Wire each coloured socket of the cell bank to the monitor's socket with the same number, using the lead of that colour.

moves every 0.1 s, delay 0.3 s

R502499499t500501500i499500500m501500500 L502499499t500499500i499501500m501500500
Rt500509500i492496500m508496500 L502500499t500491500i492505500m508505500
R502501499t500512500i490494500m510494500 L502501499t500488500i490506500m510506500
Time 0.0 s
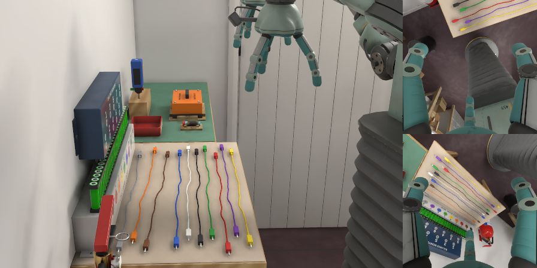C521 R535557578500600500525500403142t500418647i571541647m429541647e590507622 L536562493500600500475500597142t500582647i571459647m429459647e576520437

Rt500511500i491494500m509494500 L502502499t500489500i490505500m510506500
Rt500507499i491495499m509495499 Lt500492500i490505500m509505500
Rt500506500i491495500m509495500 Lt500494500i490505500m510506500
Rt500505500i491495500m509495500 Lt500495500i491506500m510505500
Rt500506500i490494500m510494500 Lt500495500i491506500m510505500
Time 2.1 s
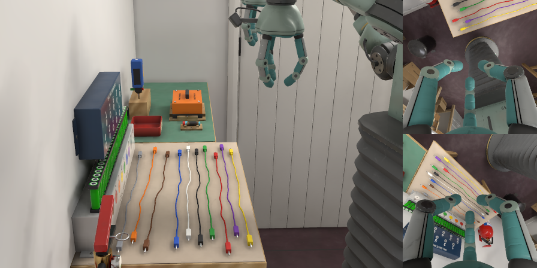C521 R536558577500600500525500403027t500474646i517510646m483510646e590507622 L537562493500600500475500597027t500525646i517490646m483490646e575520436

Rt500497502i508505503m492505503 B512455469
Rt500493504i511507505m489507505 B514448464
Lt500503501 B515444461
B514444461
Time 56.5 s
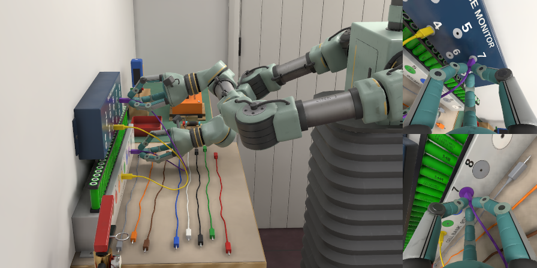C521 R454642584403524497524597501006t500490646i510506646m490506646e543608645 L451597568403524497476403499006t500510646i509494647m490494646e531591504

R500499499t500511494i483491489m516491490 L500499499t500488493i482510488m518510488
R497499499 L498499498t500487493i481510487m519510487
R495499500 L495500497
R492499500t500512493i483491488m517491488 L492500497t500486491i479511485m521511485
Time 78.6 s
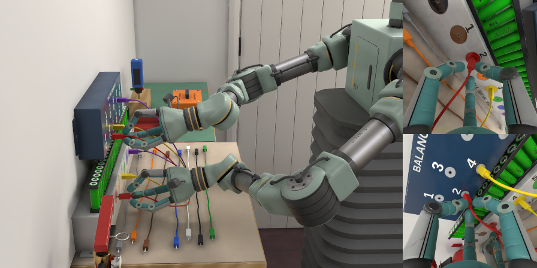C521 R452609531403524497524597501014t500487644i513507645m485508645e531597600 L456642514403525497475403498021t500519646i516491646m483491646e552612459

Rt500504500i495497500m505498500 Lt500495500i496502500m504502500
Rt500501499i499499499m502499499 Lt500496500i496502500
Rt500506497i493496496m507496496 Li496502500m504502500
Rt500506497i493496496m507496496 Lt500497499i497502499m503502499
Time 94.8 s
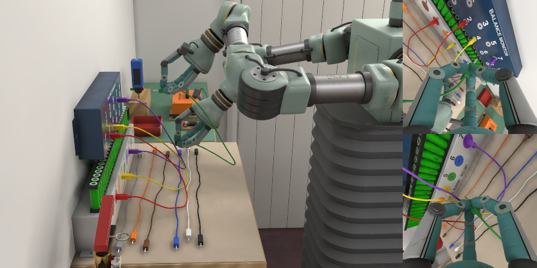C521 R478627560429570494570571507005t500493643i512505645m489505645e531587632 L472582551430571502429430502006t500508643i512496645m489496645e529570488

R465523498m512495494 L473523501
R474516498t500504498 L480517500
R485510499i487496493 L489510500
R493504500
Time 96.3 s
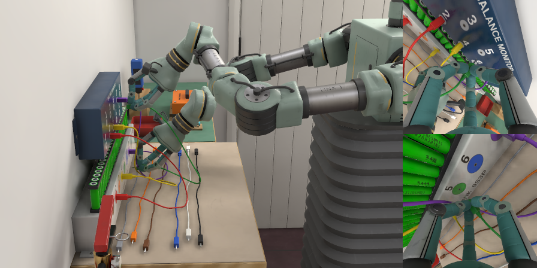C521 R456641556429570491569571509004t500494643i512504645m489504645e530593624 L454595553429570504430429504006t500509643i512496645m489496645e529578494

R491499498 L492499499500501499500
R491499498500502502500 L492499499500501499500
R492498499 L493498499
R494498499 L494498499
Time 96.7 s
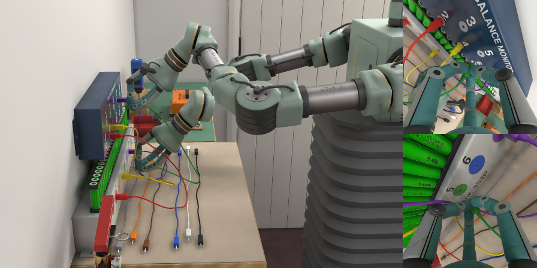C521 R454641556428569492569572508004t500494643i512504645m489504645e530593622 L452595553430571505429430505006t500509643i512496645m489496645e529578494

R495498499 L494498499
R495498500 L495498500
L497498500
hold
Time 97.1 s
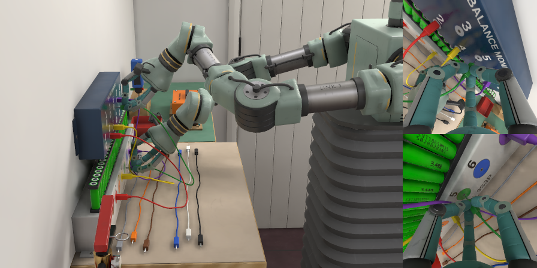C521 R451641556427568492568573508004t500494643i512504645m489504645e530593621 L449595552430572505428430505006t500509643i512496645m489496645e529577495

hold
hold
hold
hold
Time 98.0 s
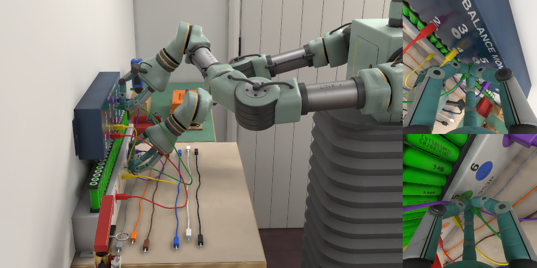C521 R450641556427568492568573508004t500494643i512504645m489504645e530592620 L448595552430572505429430505006t500508643i512496645m489496645e529576496

R493499500i481492488 L493500498
Li478504487
Rm519491489 Li479504488
Lt500498499m520506488
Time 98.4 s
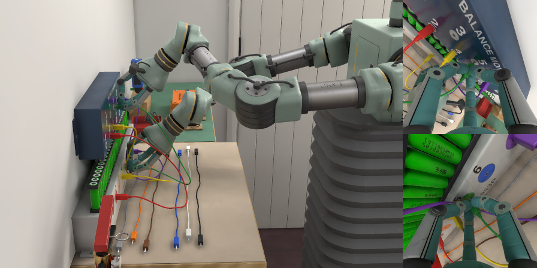C521 R448640556427568492568573508003t500495643i511504645m489504645e530592619 L446595552430572506429430505004t500506643i511495645m489495645e529576497

hold
hold
R499499500t500505497i483492490m517493490 L500499498t500499500i489503495m511503495
R500499500t500498500i491497495m509497495 L501498499t500501500i499500500m500501500
Rt500488503i501503500m498504500 Lt500502500i501499500m499499500
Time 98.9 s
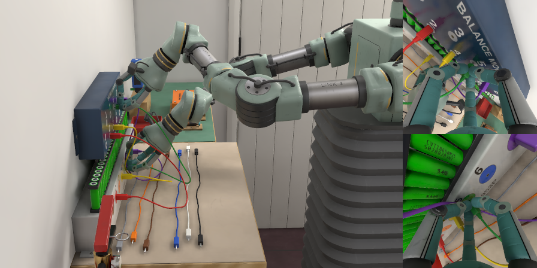C521 R448640556427568492568573508002t500496642i511505645m489504645e529592618 L446595552430572506429430505004t500506643i511495645m489495645e529576498

R500498500t500486504i505505501m495506501 Lt500503500i502499500m498499500
Rt500487504i505505502m495506502 Lt500503500i502499499
Rt500488504i505504502m496505502 Lm499499500
Rt500487505i502501501m498501501 Li501499500
R500497500500500502500t500486505 L503499499500500501500i499500500
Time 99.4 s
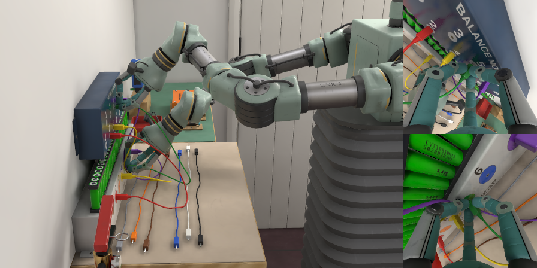C521 R448641556428569492568573508013t500489643i514508646m486508646e529592619 L445595552431572505428430505010t500509643i513494645m486494645e528576497

R503499500500501507500t500486505 L505501499500498508500t500504502i500499501m500499500
R506501500499502514500t500485505 L508503499500497515500t500506503i501499502m499498501
R510502500499503520500t500485505i499500500 L511504500501496521500i502499501
R511502500498503522500t500486504 L512503501501496523500t500503501
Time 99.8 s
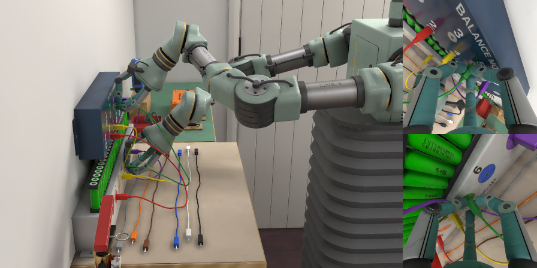C521 R449641556427568492567573508020t500486644i517510647m483510647e530593619 L446595552430571505429430505012t500510643i514493645m486493645e529576497

R512502500498503523500 L512503501501495524500
R513503500498503523500t500494502 L512504501501495524500t500501500i500499500
R514504500498503523500t500501500 L512504501501495524500t500502500m499499500
R514504499498503521500t500508498 L511504501501496523500t500502501i501499501
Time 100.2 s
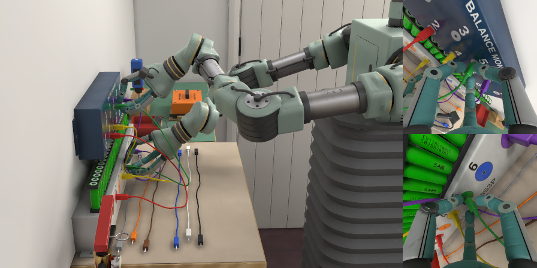C521 R451641556415552494551586505027t500474648i517510647m483510647e533601622 L448596552416554502446416502018t500516646i515492646m485492646e531585492

R510502499499502515500t500509498 L508502501500497517500t500502501
Rt500507498
hold
R502499500500500501500t500506499i496497500m504498500 Lt500496500i496502500m503501500
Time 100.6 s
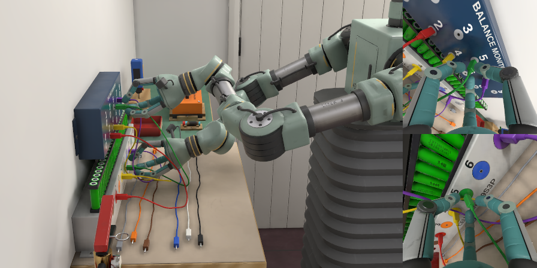C521 R454642556404529496529596501026t500476648i516510647m483510647e538611622 L451597552405530497470404499020t500518646i516491646m484491646e533595490

Rt500506500i495497500m505497500 Lt500495500m504502500
Rt500505500i495497500m505497500 Lt500495500i495503500
R501498500t500505500i495497500m506497500 Lt500495500i495503500m504502500
Rt500505498i494496497m507496497 Lt500496500m504502500
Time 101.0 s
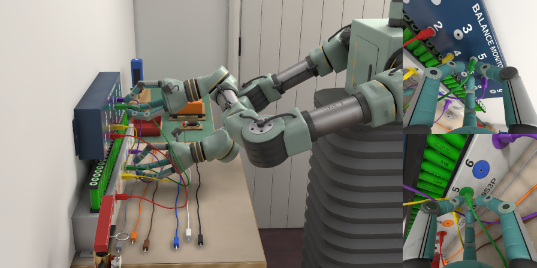C521 R455642556403524497524597501016t500484647i514508647m485508647e539612621 L451597552403525496475403499016t500515646i514492647m486492646e534596490

Rt500515492i481489488m519489488 Lm504502500
Rt500504498i494496497m506496497 Lt500494497i492505495m507504496
Rt500509496i486493492m514493492 Lt500492496i489506494m509506495
Rt500515492i479489485m521489485 Lt500492496i489506494m509505494
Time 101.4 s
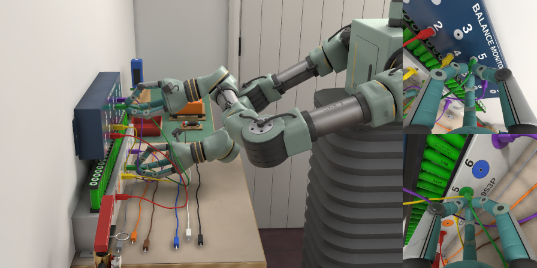C521 R455642556403524497524597501004t500490646i509505646m491505646e539612621 L451597552403525496475403499007t500511647i510494647m490494646e534596490

Rt500514492 Lm510505494
Rt500512493i481490487m519490487 Lt500492496i488507493m511506494
R499499500t500510494i484492489m517491489 L500499500i488507492m511506493
R497500500t500509495i485492490m515492490 L498499499i488507493
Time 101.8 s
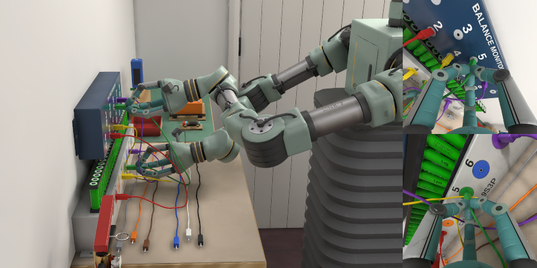C521 R455642556403524497524597501000t500492645i508503645m492504646e539612621 L451597552403525496475403499001t500508645i507496646m492495645e534595490

R494499501i486493491m514493491 L496500499i489506493m510505494
R492499501t500508496i486493492 L493500498t500493497
R489498502i487493492m514493492 L491500497i490506494m509505495
R487498502t500507496m513493492 L488500497t500494497
R486497502 L487500496500500500500
R485497503 L487500496i491505495m508505496
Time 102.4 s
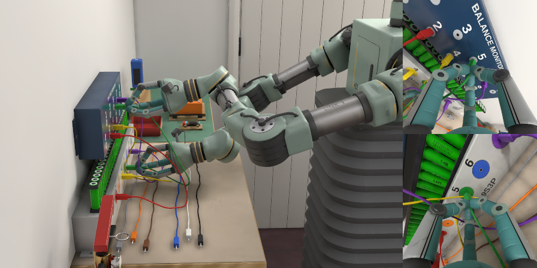C521 R455642556403524496524597501000t500493645i507504645m492504646e539612621 L451597552403524496476403499001t500507645i507496646m492495645e533595490

Rt500508496i486493492m514493492 L488500496t500495498m508505496
Rt500510495i484491490m516491490 Lm508505495
Rt500511494i482490489m518490489 Lt500495498m509506495
hold
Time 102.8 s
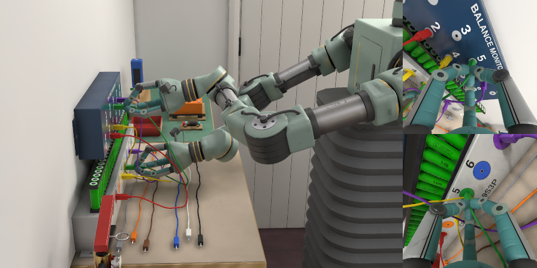C521 R454642556403525496525597501001t500493644i508504645m492504645e538611620 L450596552403524497476403499001t500507645i507495646m491494646e533594490

Rt500510494i483490489
Ri483491489m517490489
hold
R485499502
R484499502
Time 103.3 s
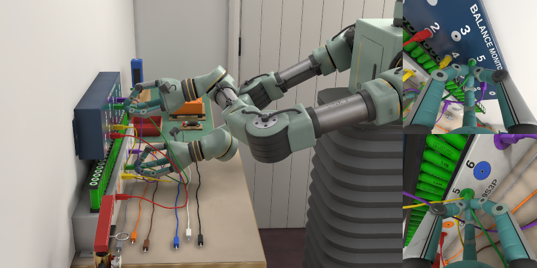C521 R454642556403525496525597501000t500493644i508504645m492504645e538611620 L450596552403525497475403499001t500506645i507494646m491494645e533594491

R483499503
R481498503t500511494i481490488m519489488
R480498503i481489487m519489487
Rt500512493i480489487m520489487
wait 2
R491498502t500510494i482490488m518489488 L495500498t500498498i493506496m507506496
R500498501t500502498i491495495m509495495 L502498499t500502500i498503498m503503498
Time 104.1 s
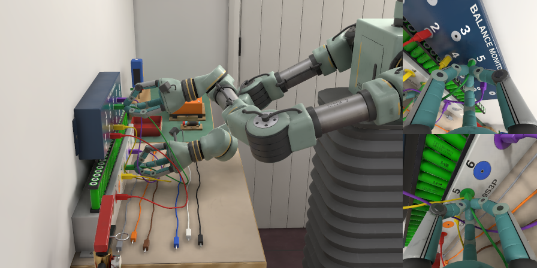C521 R454642556403526496526597501000t500494644i508504645m492505645e538611620 L450596552403524497476403499001t500506645i507494646m491493645e533594491

R502499500t500493501i502502500m497501500 L503498499t500509501i505499500m496499500
Rt500490503i507504502m493504502 Lt500510502i507497501m494498501
Rt500490503i507505502m492505502 Lt500510502i508496501m494497501
Rt500489504 Li505498501m495497502
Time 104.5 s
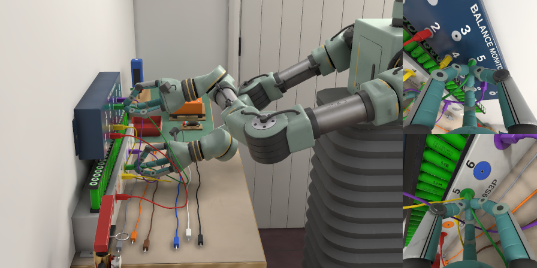C521 R454642556403525496525597501002t500492644i509504645m492504645e538612621 L450597552403525497475403499004t500509645i508495645m490494645e533594490

R503497500500500501500t500496501i502502500m498502500 Lt500501500i502499500m498499501
R504497500t500496500i503502500m497502500 L504497500t500504500i504498500m496498500
R507497500i503502500m497502500 L506497500t500503500
R510496500 L510496500
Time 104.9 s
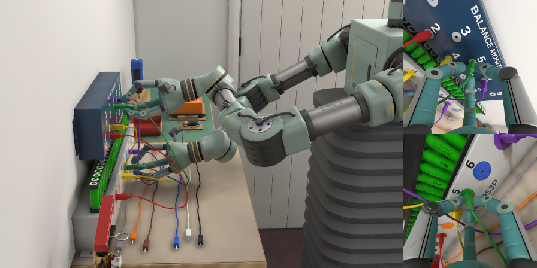C521 R453642556403525497525597501020t500481647i515509647m485509647e538612621 L450596552403524496476403499020t500518647i515491646m484491647e533595490

R513492500500500497500e498496505 L513492500500500497500m499499500
R515487500500500493500 L516487500500500493500
R519478500501500488500 L520479500500500488500
R524472501501500484500 L525472501501500484500
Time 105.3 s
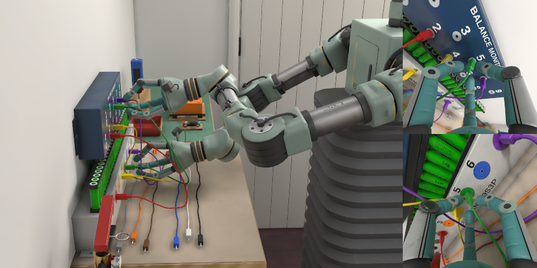C521 R457641556403526497526597501026t500478647i518510647m482510647e539613622 L453595552403526496474403499027t500521647i518489646m481489646e534595490

R531466503501501480500 L531466500501499480500
R536463504501502478500 L536466497501498477500
R536464511501505478500 L538474488500496477500
R534469518501508479500 L538485478499493479500e496486510
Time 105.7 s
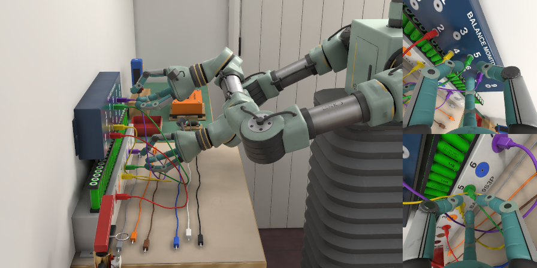C521 R463634557408540497540592501026t500478647i518511647m482510647e537609626 L460588552409540497460408498027t500521647i519489646m482489646e532592493

R530477528502512481500e497494498 L534500466498488481500e494471483
R526485535503516483500e498497498 L531511457498485484500e493447455
R522491540504518485500e498496501 L528523448497481486500e497435441
R519495541505520488500e494485506 L526531444497480487500e503435443
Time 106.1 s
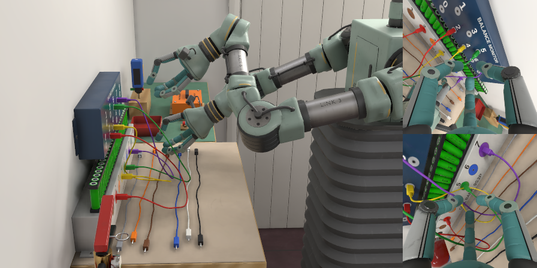C521 R475625562421561504561579498026t500478647i518511647m482510647e536606626 L472583547422561492439421495027t500521647i519489646m482489646e531588497

R517498541505520490500e490468516 L525537443496479489500e507444453
R515500542505520492500e486450522 L523539445496479490500e509455463
R515502542505520493500e486441523 L523541447496479492500e509470472
R516504542505521494500e488439519 L522541449496480492500
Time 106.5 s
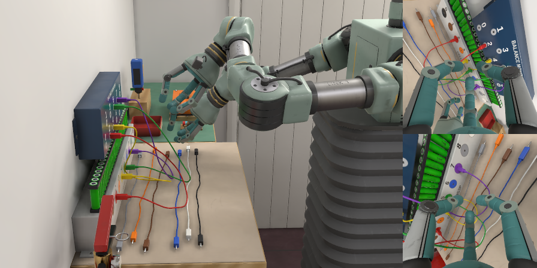C521 R481623576433571522571570488026t500478647i518511647m482510647e535602628 L480592529434571474431430483027t500521647i519489646m482489646e531566478

R517505540505521494500e491442514 L523542450496480493500
R518506538504521494500e494447509 L523543451496480493500
R518507536504520493500e496453505 L524544453496480494500
R519509534504520494500e498468502 L525546456496481494500
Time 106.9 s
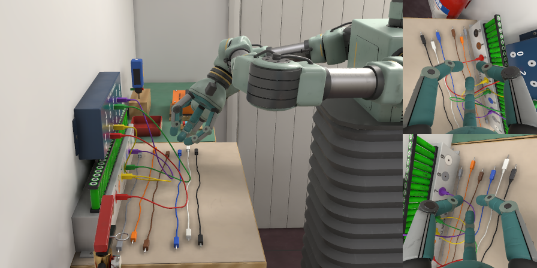C521 R486625590445574540571566476026t500478647i518511647m482510647e530582636 L488607512449574457430435470027t500521647i519489646m482489646e534558469

R518515532505519494500e499485500 L524549460496482494500
R517521528504517495500 L522553464496484494500
R510531520503512496500 L515555474497488496500
R504541512502507497500 L506556484498492497500
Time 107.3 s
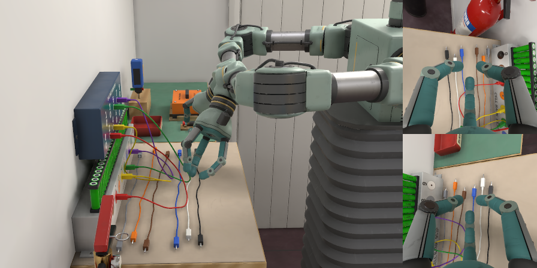C521 R492628602461575554569563463026t500478647i518511647m482510647e530568637 L496622496465575444434438458027t500521647i519489646m482489646e536562464

R497543505 L498548494
R492538502 L493539498
R492527501 L492527499e503533504
R494519501 L494520499e504526501
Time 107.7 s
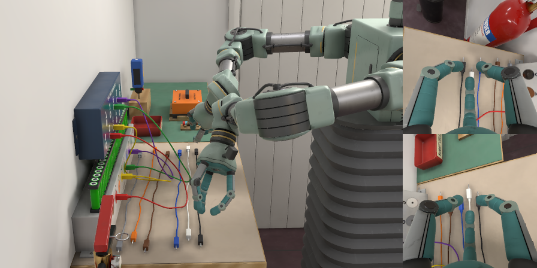C521 R494640608470574560567561458026t500478647i518511647m482510647e530576637 L499641489475575438436440452027t500521647i519489646m482489646e536574463

R499513501 L500514498e504521500
R503510501 L506510498
R508506501 L513506499
R511503501 L519502500
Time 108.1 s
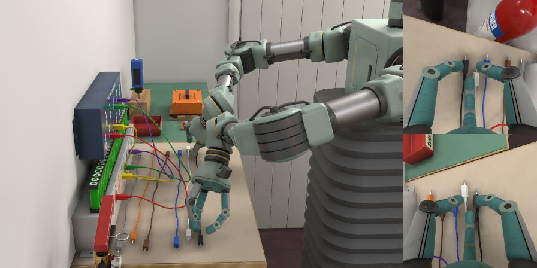C521 R492649608471574560567561458026t500478647i518511647m482510647e531584636 L497649489476575438436440452027t500521647i519489646m482489646e537583464

R511497501 L521497501
R510493501 L519493501
R503489502 L508489502
R496487503 L496487504
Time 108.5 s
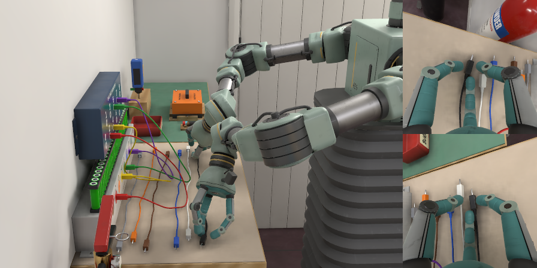C521 R494651608470574560567561458026t500478647i518511647m482510646e531585637 L502651489475575438436439452026t500521647i519489646m482490646e538583462

R487489505 L481488509
R480493508e502509501 L470493514
R477497509 L466497516
R479500509 L468500514
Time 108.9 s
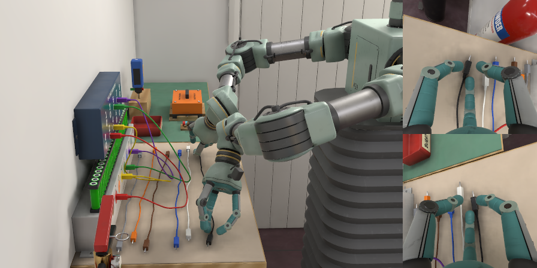C521 R493647609470574560567561458026t500478647i518511647m482510647e531582637 L500647490475575438436439452027t500521647i519489646m482489646e537580463

R485503507 L478503510
R492506505 L488507505500501501500
R500509503 L499509500
R505508503 L508508499
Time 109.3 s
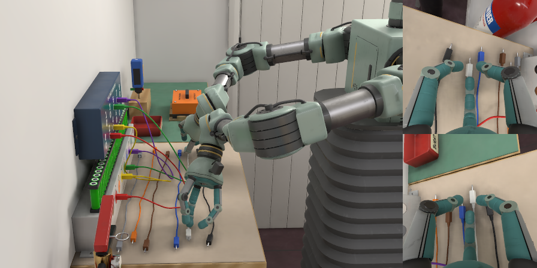C521 R486648612471574560567561457026t500478647i518511647m482510647e532585638 L490648495476575438436440452027t500521647i519489646m482489646e535583470

R508504503 L515504499
R511502503 L521502500
R512498504 L523498500
R511495504 L522495500
